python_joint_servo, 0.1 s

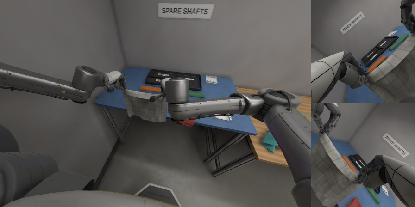R joints 74 32 -76 129 24 -96 84, 568 55 254, 31 -1 -95, 90 34 29, 0, tips 20 58 129, 27 61 136, 5 57 135, -11 53 132. L joints 106 92 -133 136 4 -39 104, 577 307 254, 31 -1 -95, -93 21 -31, 0, tips 17 -43 134, 26 -54 136, 5 -51 135, -11 -51 132. Torso joints 834. Base. Head 12 46. Camera 134 19 634, 68 14 -72, 21 -98 0
right.servo_j([1.293, 0.560, -1.320, 2.251, 0.411, -1.672, 1.474])
right.gripper.move(0.000)
right.move_thumb(0.020, 0.058, 0.129)
right.move_index(0.027, 0.061, 0.136)
right.move_middle(0.005, 0.057, 0.135)
right.move_ring(-0.011, 0.053, 0.132)
left.servo_j([1.854, 1.608, -2.328, 2.366, 0.069, -0.674, 1.813])
left.gripper.move(0.000)
left.move_thumb(0.017, -0.043, 0.134)
left.move_index(0.026, -0.054, 0.136)
left.move_middle(0.005, -0.051, 0.135)
left.move_ring(-0.011, -0.051, 0.132)
torso.move(0.834)
base.move(0.000, 0.000, 0.000)
head.move(0.209, 0.802)

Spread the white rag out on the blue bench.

right.servo_j([1.284, 0.573, -1.313, 2.205, 0.426, -1.613, 1.450])
right.move_thumb(0.022, 0.081, 0.114)
right.move_index(0.020, 0.037, 0.124)
right.move_middle(0.006, 0.047, 0.129)
left.servo_j([1.790, 1.575, -2.247, 2.321, 0.129, -0.661, 1.775])
left.move_thumb(0.022, -0.080, 0.114)
left.move_index(0.018, -0.029, 0.123)
left.move_middle(0.006, -0.039, 0.129)
left.move_ring(-0.011, -0.052, 0.132)
